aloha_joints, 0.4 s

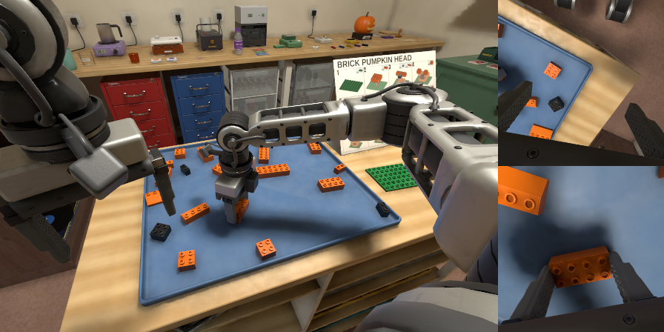R joints 81 52 -94 104 -98 81 19, 434 -227 806, 0 0 -100, 57 -82 0, 62. L joints 98 13 -77 105 -79 102 -86, 342 -9 997, 0 0 -100, 0 100 0, 110. Torso joints 342. Base. Camera 112 -47 1227, 65 -43 -62, -55 -84 0
[1.707, 0.232, -1.338, 1.833, -1.371, 1.789, -1.504, 1.00, 1.415, 0.899, -1.637, 1.817, -1.713, 1.412, 0.323, 0.57, 0.342, 0.000, 0.000, 0.000]

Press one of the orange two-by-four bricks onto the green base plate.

[1.706, 0.233, -1.338, 1.833, -1.371, 1.789, -1.504, 1.00, 1.435, 0.910, -1.623, 1.830, -1.693, 1.439, 0.326, 0.48, 0.342, 0.000, 0.000, 0.000]
